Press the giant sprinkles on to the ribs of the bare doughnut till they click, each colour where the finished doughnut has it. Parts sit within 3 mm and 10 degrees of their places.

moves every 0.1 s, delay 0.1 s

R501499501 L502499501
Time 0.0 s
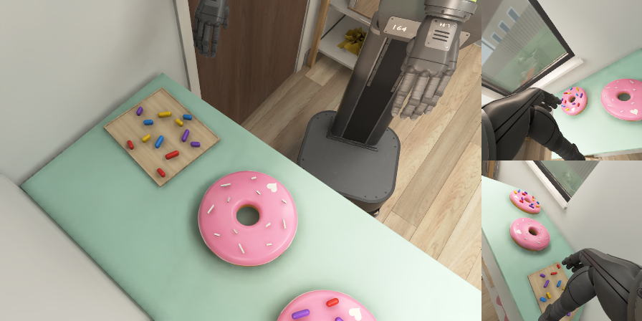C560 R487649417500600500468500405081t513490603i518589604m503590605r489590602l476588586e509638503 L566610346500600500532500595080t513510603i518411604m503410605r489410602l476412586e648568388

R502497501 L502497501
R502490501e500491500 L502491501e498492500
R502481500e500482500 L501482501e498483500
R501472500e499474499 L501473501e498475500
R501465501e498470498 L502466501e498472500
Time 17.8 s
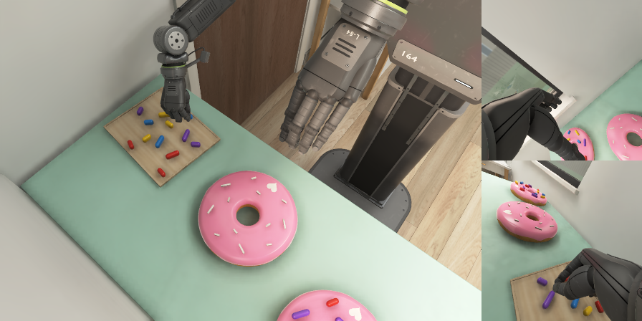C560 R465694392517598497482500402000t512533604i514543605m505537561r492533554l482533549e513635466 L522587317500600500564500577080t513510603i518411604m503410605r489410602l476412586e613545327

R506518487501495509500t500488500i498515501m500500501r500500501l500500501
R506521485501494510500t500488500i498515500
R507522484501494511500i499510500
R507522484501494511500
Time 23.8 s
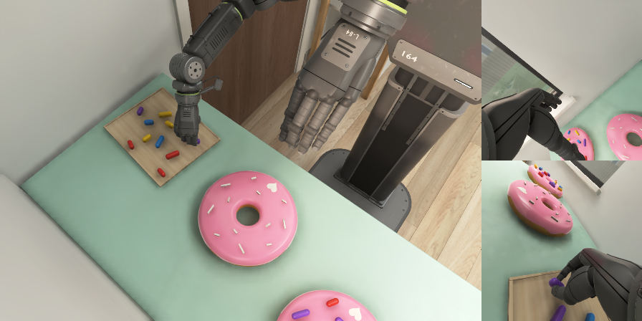C560 R471701382500600500496500400002t513529604i514550605m505537556r492533550l482533545e513641462 L522587317500600500564500577080t513510603i518411604m503410605r489410602l476412586e613545327

R535468447500496500500
R541483437500496500500m500500498r500501498l500501498
R543491433500496500500
R544496431500496500500
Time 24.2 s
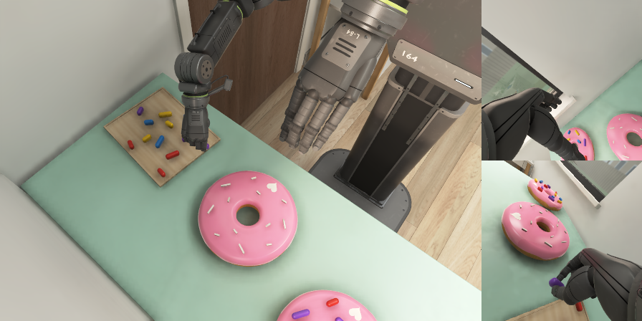C560 R482694364500600501501501400002t513529604i514550605m505537554r492534548l482534543e511645454 L522587317500600500564500577080t513510603i518411604m503410605r489410602l476412586e613545327

R545497430499496500500
R545498430499496500500
R545498430499496500500m500501499r500501499l500501500
R545498430499496501500
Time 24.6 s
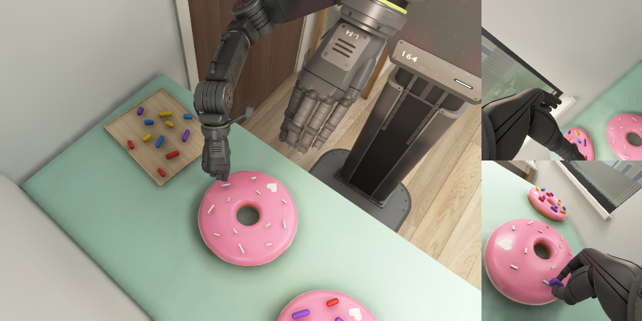C560 R494694344500600501504501400002t513529604i514550605m505537554r492534548l482534543e511655436 L522587317500600500564500577080t513510603i518411604m503410605r489410602l476412586e613545327

R545499430499496501500
R545500431499496501500
R543501434499496500500t502511496r499501500
R537504444500496500500
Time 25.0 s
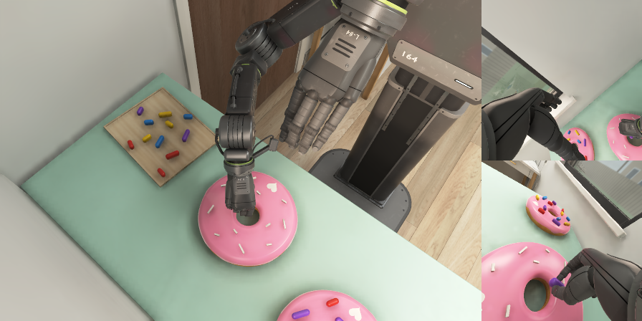C560 R507694322500600500509500400002t513529604i514550605m505538553r492535547l482535543e515661415 L522587317500600500564500577080t513510603i518411604m503410605r489410602l476412586e613545327

R529506457500496500500
R519506473
R510505487499498500500
hold
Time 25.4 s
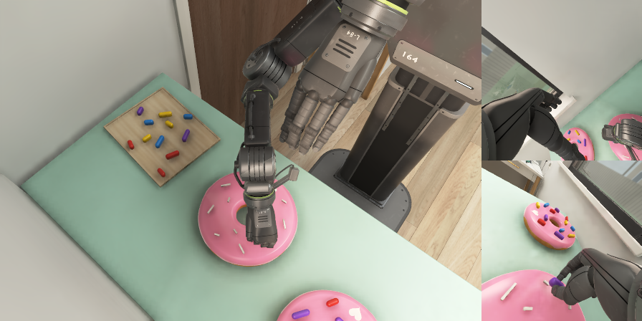C560 R516696309500600501512501401002t513529604i514550605m505538553r491536547l482535543e518662404 L522587317500600500564500577080t513510603i518411604m503410605r489410602l476412586e613545328

R502501499
hold
hold
hold
